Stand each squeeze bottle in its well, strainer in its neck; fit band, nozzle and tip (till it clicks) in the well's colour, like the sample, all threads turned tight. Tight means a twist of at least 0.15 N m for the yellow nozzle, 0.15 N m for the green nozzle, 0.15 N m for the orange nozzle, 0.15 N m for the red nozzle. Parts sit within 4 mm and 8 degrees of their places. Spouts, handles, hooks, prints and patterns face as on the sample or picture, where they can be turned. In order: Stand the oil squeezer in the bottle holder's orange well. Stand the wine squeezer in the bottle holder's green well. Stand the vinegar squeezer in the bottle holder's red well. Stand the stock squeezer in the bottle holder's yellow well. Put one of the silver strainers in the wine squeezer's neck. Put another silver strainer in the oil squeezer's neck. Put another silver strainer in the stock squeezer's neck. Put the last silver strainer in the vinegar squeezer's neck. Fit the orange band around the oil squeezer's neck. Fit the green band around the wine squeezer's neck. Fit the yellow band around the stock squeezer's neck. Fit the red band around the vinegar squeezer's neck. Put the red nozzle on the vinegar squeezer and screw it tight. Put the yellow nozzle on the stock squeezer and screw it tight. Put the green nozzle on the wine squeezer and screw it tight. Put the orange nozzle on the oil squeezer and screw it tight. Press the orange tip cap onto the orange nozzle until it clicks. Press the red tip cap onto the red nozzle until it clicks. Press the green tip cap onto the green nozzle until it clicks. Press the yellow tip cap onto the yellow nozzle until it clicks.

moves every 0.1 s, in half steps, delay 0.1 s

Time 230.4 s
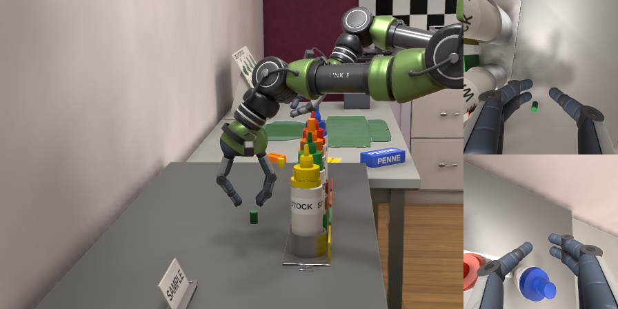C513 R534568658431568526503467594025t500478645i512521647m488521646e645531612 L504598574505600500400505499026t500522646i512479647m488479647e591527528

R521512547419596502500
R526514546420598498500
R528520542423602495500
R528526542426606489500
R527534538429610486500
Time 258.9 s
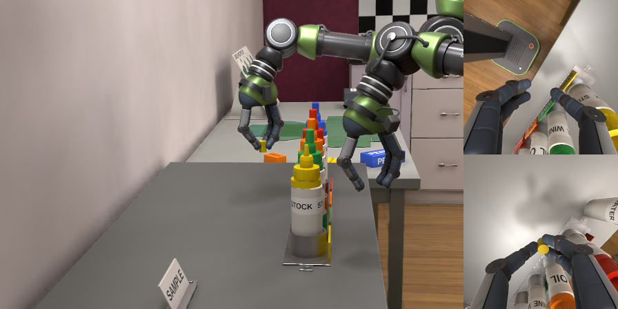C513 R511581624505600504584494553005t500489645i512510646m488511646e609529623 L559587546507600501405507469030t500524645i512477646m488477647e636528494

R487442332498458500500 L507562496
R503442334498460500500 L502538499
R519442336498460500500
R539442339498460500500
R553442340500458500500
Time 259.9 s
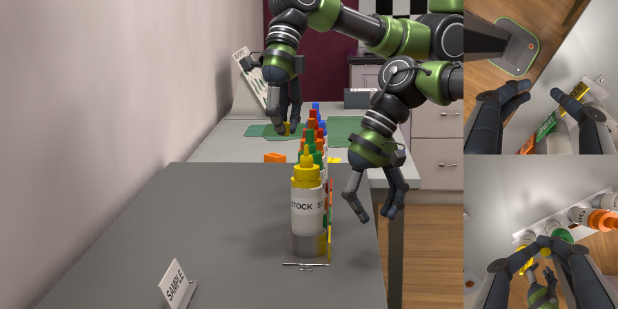C513 R523560562502600507543493590000t500492644i512503643m488515647e605527608 L560598545507600501406507468030t500524645i512477646m488477647e636528494

R551488414498476500500
R532498448t500507497i500501501m500485494
R517500475498492500500
hold
Ri500499500m500484493
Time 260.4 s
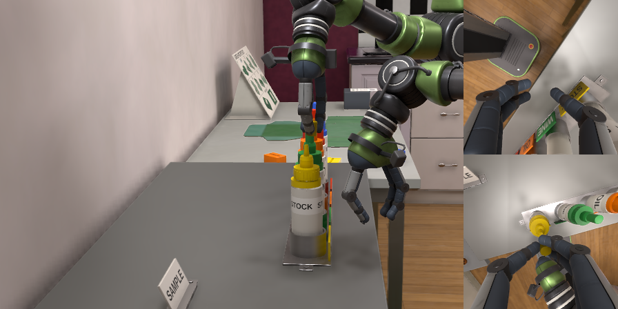C513 R531558548502600507531493595001t500492644i512506645m488514647e606527605 L560598545507600501406507468030t500524645i512477646m488477647e636528494

hold
Rm500486494
hold
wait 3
R503500505 L503500503
L503500505
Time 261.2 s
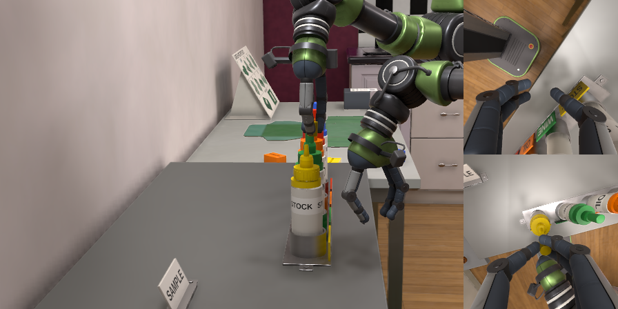C513 R531558548502600506530493595001t500492644i512506645m488514647e606527605 L560598545507600501406507468030t500524645i512477646m488477647e636528494

Rm500485494
hold
hold
hold
R491506502493500502500
R483512504489500503500
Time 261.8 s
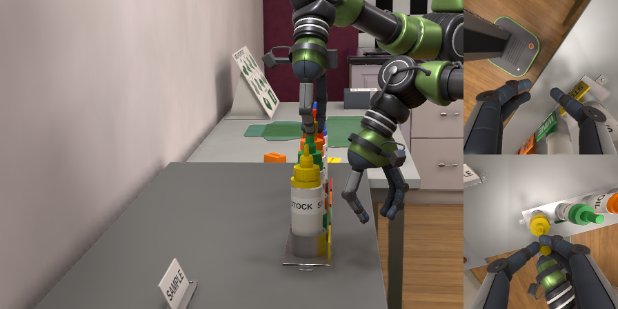C513 R532558548502600506530493595001t500492644i512506645m488514647e606527605 L560598546507600501406507468030t500524645i512477646m488477647e636528494

R482518506489500503500
R491520504m500484493
R497518503
R502516500
R502516500
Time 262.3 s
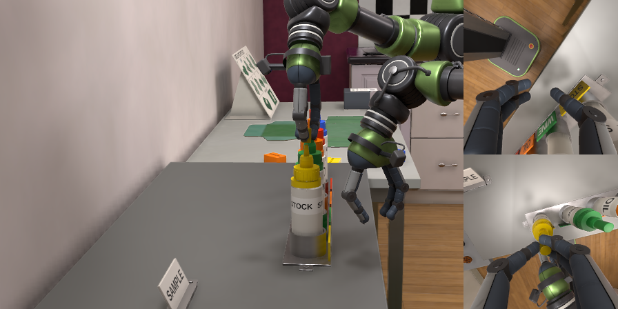C513 R529561549501600501530499595001t500492644i512506645m488514647e606527606 L560598546507600501406507468030t500524645i512477646m488477647e636528494

R504516501t500507497i500499500
R504514501
Ri500501500m500485493
hold
Rt500509496i500503501
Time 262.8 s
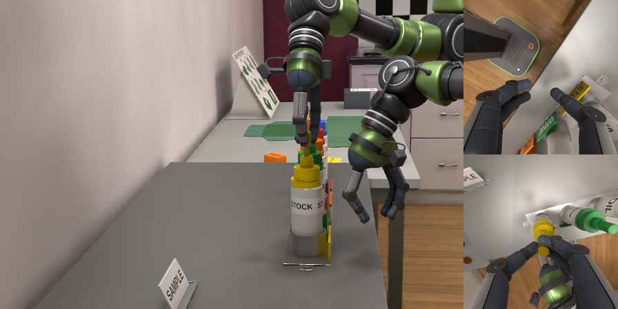C513 R529563549500600501530499595001t500490644i512504645m488512646e607527606 L560598546507600501406507468030t500524645i512477646m488477647e636528494

hold
hold
R503502503
R503496503
R503488503
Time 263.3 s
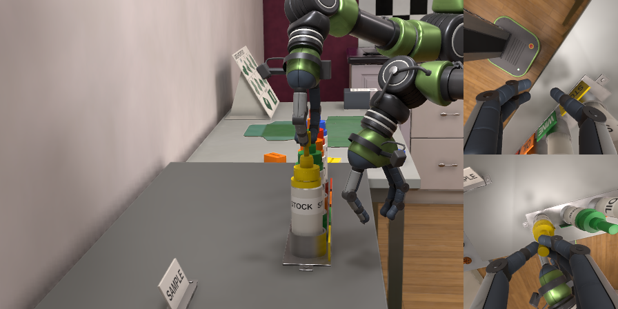C513 R529562549500600501530499595001t500490644i512505644m488512646e606527606 L560598546507600501406507468030t500524645i512477646m488477647e636528494

R504482501
R504482501
hold
hold
L502498500
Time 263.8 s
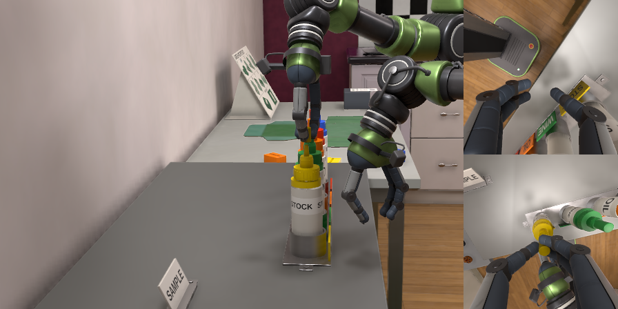C513 R529560549500600501530499595001t500491644i512506645m488513646e606527606 L560598546507600501406507468030t500524645i512477646m488477647e636528494

hold
hold
hold
R504500501494500500500
R506500501486500498500
R506502501482500499500
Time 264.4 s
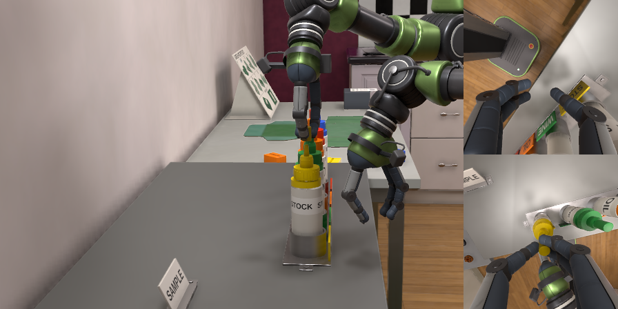C513 R529560549501600499530501595001t500491644i512506645m488513646e607527607 L560598546507600501406507468030t500524645i512477646m488477647e636528494

R506502501480500499500
R505506503
R503510503
R504514501496500499500
R502514500
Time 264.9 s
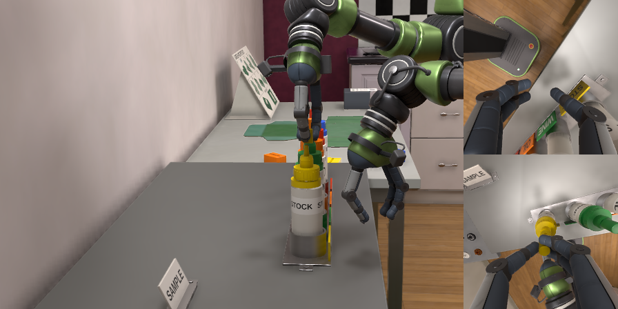C513 R529562549501599490530509595001t500491644i512506645m488513646e609528609 L560598546507600501406507468030t500524645i512477646m488477647e636528494

R502516500
R502518500
R504518501
Ri500503502
R503516503
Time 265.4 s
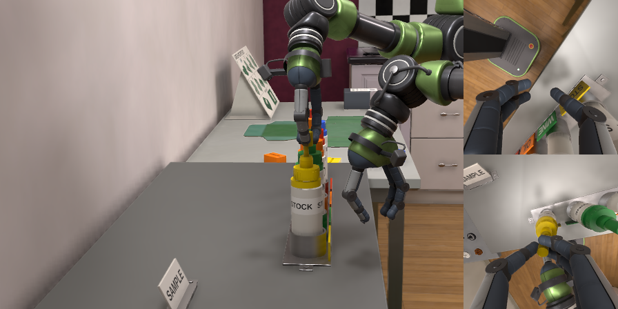C513 R530563548501599489530510595002t500490644i512505644m488512645e609528609 L560598546507600501406507468030t500524645i512477646m488477647e636528494

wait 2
R501508502t500511496i500496499m500490498
R501500502
R501492502
R501488502
R502488500
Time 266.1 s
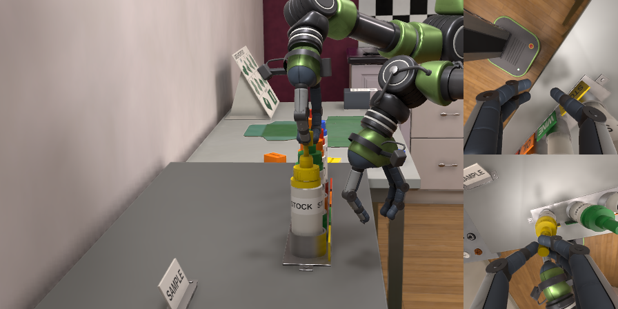C513 R530562549502599490530509595001t500491644i512504645m488513647e609528609 L560598546507600501406507468030t500524645i512477646m488477647e636528494

Rt500509496i500496498m500486495
hold
hold
hold
hold
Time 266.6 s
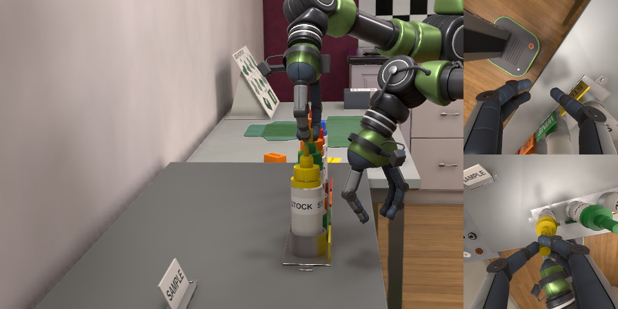C513 R530561548502599489530510595001t500491644i512504645m488514647e609528609 L560598546507600501406507468030t500524645i512477646m488477647e636528494

hold
R504504501
R504508499
R506512500
R504512499
R504516499
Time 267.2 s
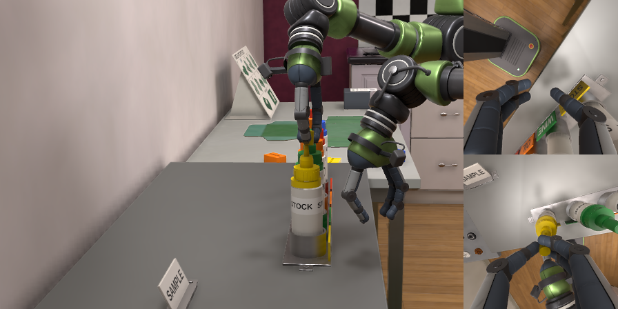C513 R530562548502599489530510595001t500491644i512504644m488513647e609528609 L560598546507600501406507468030t500524645i512477646m488477647e636528494

R502520500t500508497i500497499m500486494
R502520500
hold
Rt500511495i500501500
hold
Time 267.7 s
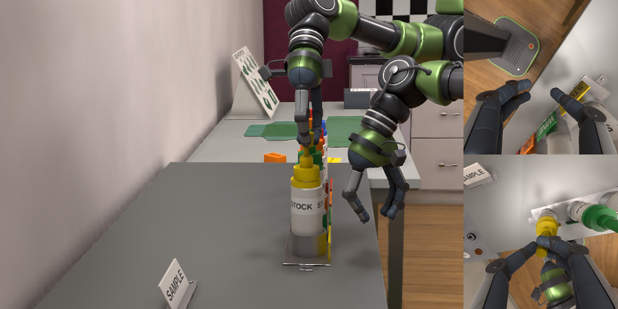C513 R530563548501599489530510595001t500489645i512502643m488511646e609528609 L560598546507600501406507468030t500524645i512477646m488477647e636528494

hold
R503506503
R503498503
R503490503
R504484501
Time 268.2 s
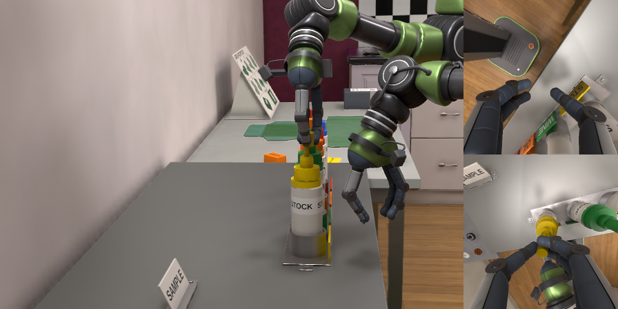C513 R530562548502599490530509595001t500489644i512503643m488512646e609528609 L560598546507600501406507468030t500524645i512477646m488477647e636528494

R502486500
hold
hold
R504496501
hold
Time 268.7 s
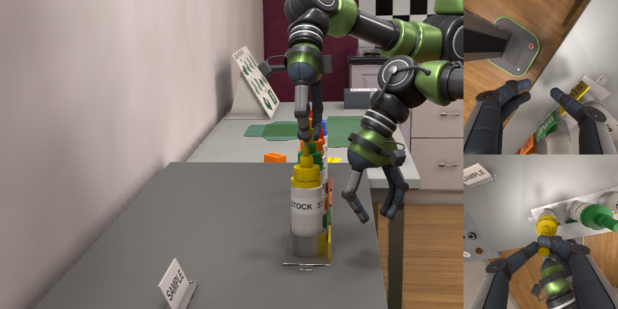C513 R530561548502599489530510595001t500490644i512504643m488513647e609528609 L560598546507600501406507468030t500524645i512477646m488477647e636528494

hold
hold
R497500505503500495500t500509496i500500501m500486493
R494502509506500491500
R492502508506500491500
R497504505
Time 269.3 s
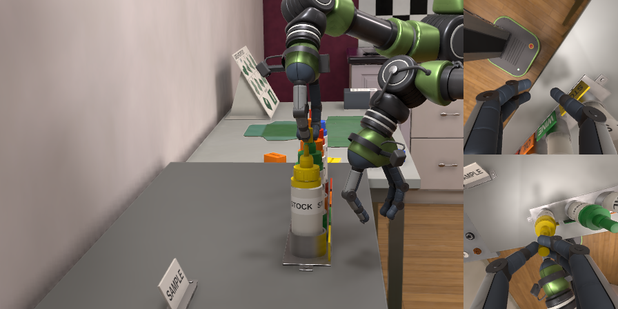C513 R529561549505600492531506595001t500490644i512504644m488513646e607528608 L560598546507600501406507468030t500524645i512477646m488477647e636528494

R500504502
R502506500
R504510501
R504514501
hold
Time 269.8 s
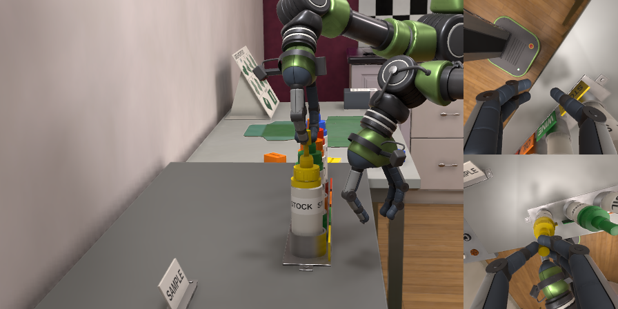C513 R529563549506600493531505595001t500490644i512504644m488513646e606527608 L560598546507600501406507468030t500524645i512477646m488477647e636528494

R502508500
hold
hold
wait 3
R501510502t500514494i500495498m500480491
R501520502t500513494i500494497m500483492
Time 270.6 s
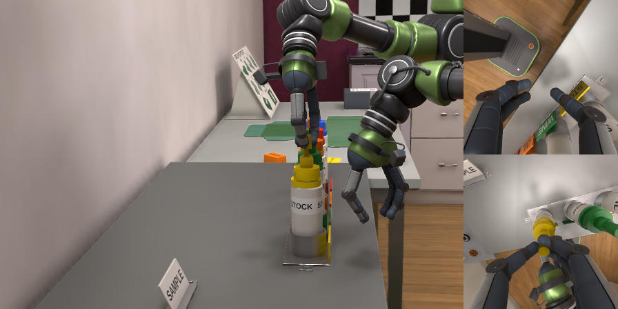C513 R529564549506600493531505595001t500490644i512504644m488513646e606527608 L560598546507600501406507468030t500524645i512477646m488477647e636528494

R501520502t500504498i500498499m500494498
Rt500499500i500501500m500501500
R502504500t500497500i500503500m500502500
Rt500497500i500505501m500503500
Rt500496500i500506501m500503500
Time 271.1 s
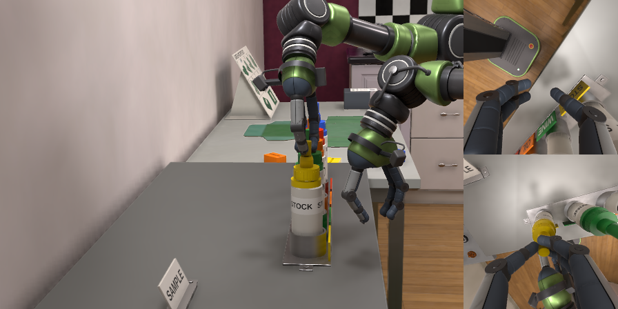C513 R529567549506600493531505595005t500488644i512504644m488516647e607528608 L560598546507600501406507468030t500524645i512477646m488477647e636528494

Rt500491500i500518502m500508499
Rt500491501i500521502m500509499
Ri500522502m500508499
Ri500518503
Ri500514503
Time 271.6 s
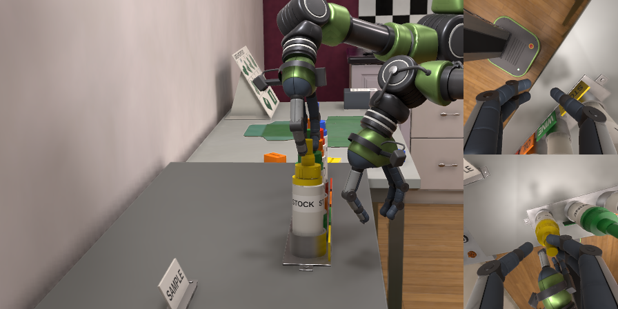C513 R529567549506600493531505595028t500479645i512519645m488528646e607528608 L560598546507600501406507468030t500524645i512477646m488477647e636528494

Rt500499500i500511502m500497500
R504500501i500508502m500495500
R504496501i500504501m500495500
R504490501502500500500i500493500m500495500
R506478501515500506500i500490499m500496500
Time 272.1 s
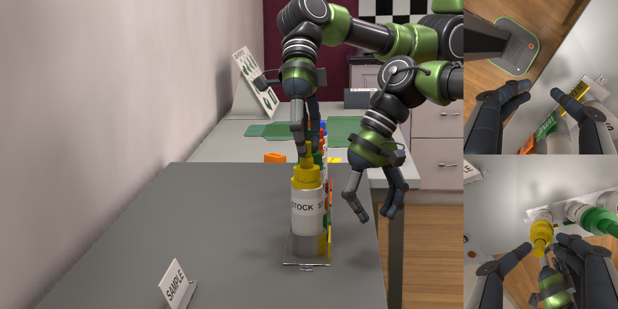C513 R529567549506600493531505595035t500477645i512532648m488526646e607528608 L560598546507600501406507468030t500524645i512477646m488477647e636528494

R510468501525500508500t500503500i500495499
R510464501525500508500t500511500i500491499m500490500
R508470500i500487500m500489501
Rt500504500m500489500
Rt500505500i500495500m500495500
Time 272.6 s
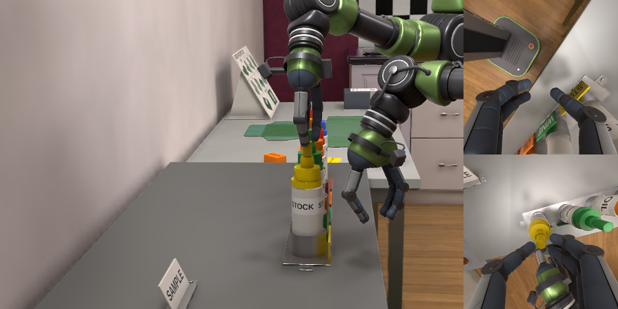C513 R530561550502600504531495595013t500486645i512518647m488515647e606527606 L560598546507600501406507468030t500524645i512477646m488477647e636528494

R501502502t500504500i500494499m500494499
R501510502i500494500m500495500
R501520502t500505500m500495500
R502526500t500505500i500495500m500495500
R504534501t500502501m500499500
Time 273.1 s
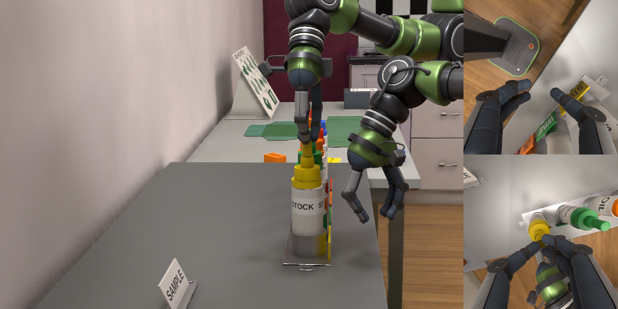C513 R529562550502600505531495595000t500492645i512509647m488509647e606527606 L560598546507600501406507468030t500524645i512477646m488477647e636528494

R505544503502500500500t500506497i500493497m500492497
R505544505t500514492i500487493m500485493
R504540509t500520488i500482491m500480490
R504522509
R504504507t500518491m500480491
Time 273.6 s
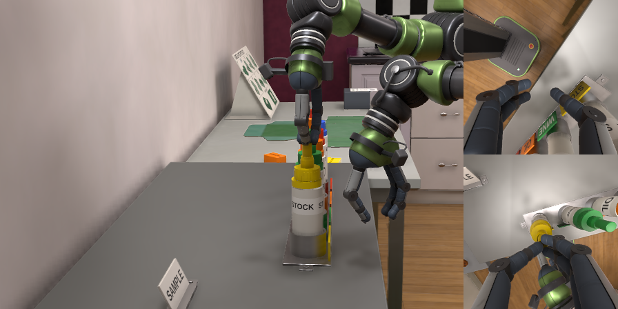C513 R529563549500600504531496595000t500495643i512509646m488509647e606527606 L561597546507600501406507468030t500524645i512477646m488477647e636528494

R504494507t500510495i500489494m500488494
R503488505t500495500i500502498m500501498
R503486503t500484503i500511500m500511500
R505488503t500482503i500514501m500513500
R506498501
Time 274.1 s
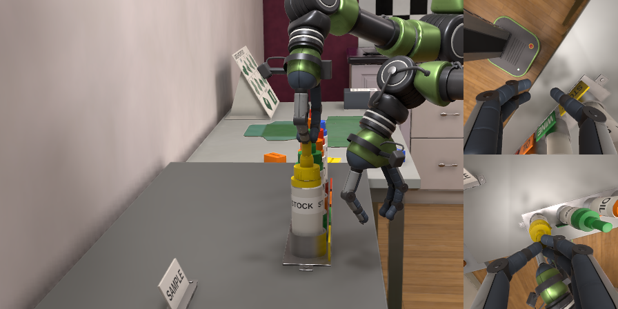C513 R529562550502600505531494595010t500486644i512513646m488514646e606527606 L559598546507600501406507468030t500524645i512477646m488477647e636528494

R504512501t500499500i500501500m500501500
R500524498t500503500i500497500m500497500
R500530498i500496500
R500526498t500504500i500495500m500496500
Rt500504500i500495500m500496500
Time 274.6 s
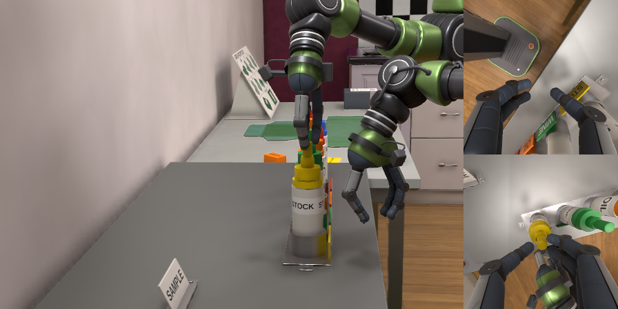C513 R529565549502600505531494595019t500482645i512517647m488517646e607527606 L560598546507600501406507468030t500524645i512477646m488477647e636528494

Rt500504500i500495500m500496500
Rt500504500i500495500m500495500
Rt500504500i500495500m500495500
Rt500499500i500497500m500495500
R502498500t500504498i500496498m500497499
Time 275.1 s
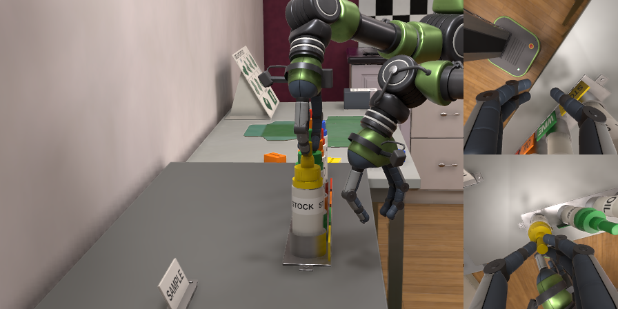C513 R530566549501600505531494595009t500486646i512512647m488512647e607527606 L560598546507600501406507468030t500524645i512477646m488477647e636528494

R502494500t500513494i500490495m500492496
R502488500t500522489i500485492m500486493
R502484500t500522489i500484493m500485493
R502486500i500484493m500484493
Rt500519490m500484492
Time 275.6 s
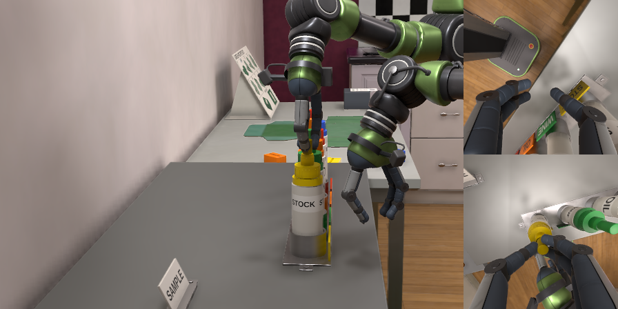C513 R529565549501600505531494595003t500489644i512509646m488510646e607527606 L560598546507600501406507468030t500524645i512477646m488477647e636528494

hold
hold
hold
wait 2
R504506501t500516493i500488495m500486494 L511484499t500509500i500492500m500491500
R504512501t500511495i500492496m500490496 L523468498500498500500t500517500i500483500m500483500
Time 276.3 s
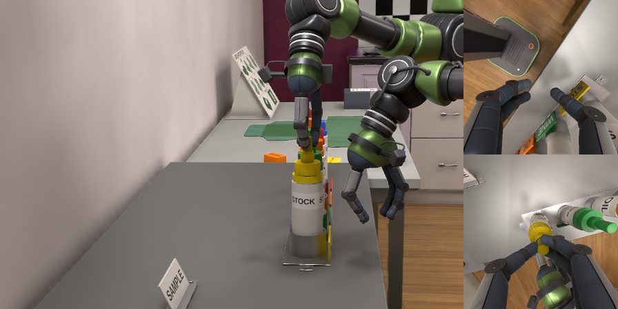C513 R529564549501600505531494595003t500489644i512508646m488511646e607527606 L560598546507600501406507468030t500524645i512477646m488477647e636528494

R504516501t500504499i500497499m500497499 L547454493t500519500i500482500m500481500
R504512501t500499500i500501500m500501500 L565452490500496500500i500487500
R502508500t500498500i500502500m500502500 L567466488500498500500t500506500
Rt500497499i500502499m500503499 L558484492500500500500
R501502502t500497500i500503500m500504500 L536496495500502500500
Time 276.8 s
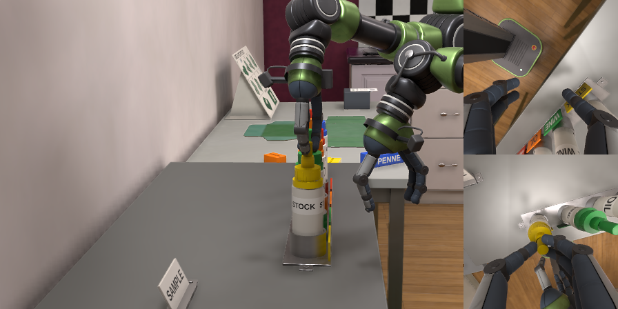C513 R530566549501600505531494595008t500487644i512510646m488512646e607527606 L569590544507600501406507466069t500544645i512458646m488457647e639525485

R501500502t500490500i500513500m500511500 L519500499
R501492504t500490501i500515501m500511501
R505480505t500495501i500508501m500505501
R512464503t500490501i500510500m500509500
R525446500t500484501i500515500m500515500
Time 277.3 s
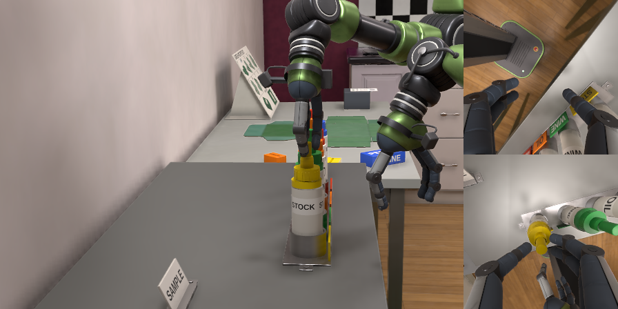C513 R529565550501600505531495595029t500477645i512523646m488523647e607527606 L572590544507600501406507467070t500544645i512458646m488457647e640524483

R547426493500502500500t500480500i500519500m500519500
R565412490t500486500
R566424490
R557450494500500500500
R538476497
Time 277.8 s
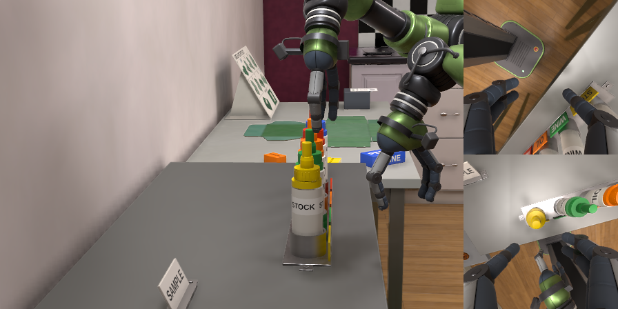C513 R539552548501600505532495595068t500457646i512542647m488542647e610528606 L572590544507600501406507467070t500544645i512458646m488457647e640524483

R521490499
hold
hold
hold
hold
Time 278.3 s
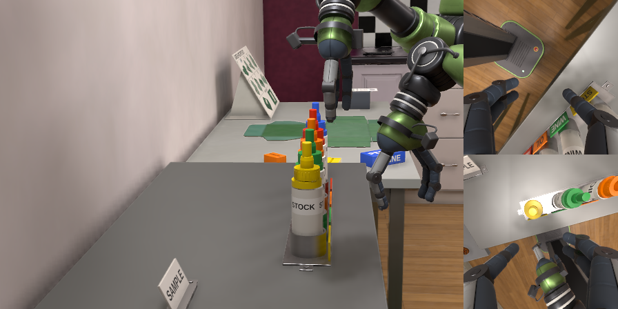C513 R542550548501600505531495595069t500456646i512543646m488542647e612529607 L572590544507600501406507467070t500544645i512458646m488457647e640524483

hold
hold
hold
hold
hold
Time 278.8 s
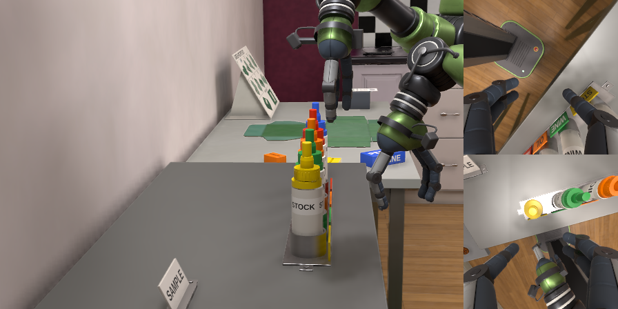C513 R542550548501600505531495595069t500456646i512543646m488542647e611529607 L572590544507600501406507467070t500544645i512458646m488457647e640524483

hold
hold
hold
hold
hold
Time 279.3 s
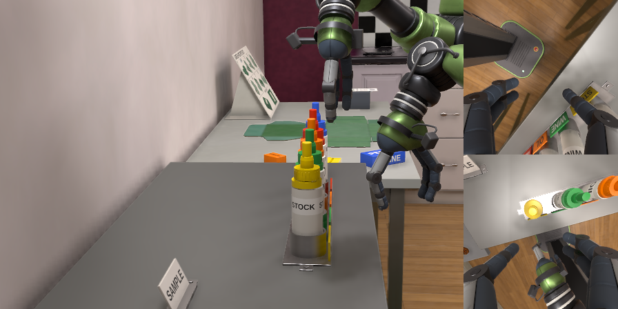C513 R542550548501600505531495595069t500456646i512543646m488542647e611529607 L572590544507600501406507467070t500544645i512458646m488457647e640524483

done
